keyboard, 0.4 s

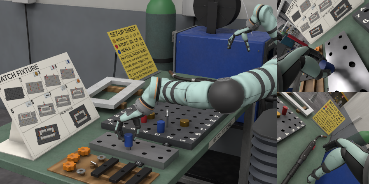R 486 434 1976, 0 100 0, -82 0 57, 81, tips 13 -10 103, 18 89 104, 3 90 105. L -31 580 1262, 0 100 0, 100 0 -10, 21, tips 13 -22 104, 19 -56 105, 4 -56 105. Base. Camera 623, 0 32 95, 100 0 0

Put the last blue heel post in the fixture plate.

L> r12 x15 thumb 0 -5 -3 index -1 3 -1 middle 0 3 -2
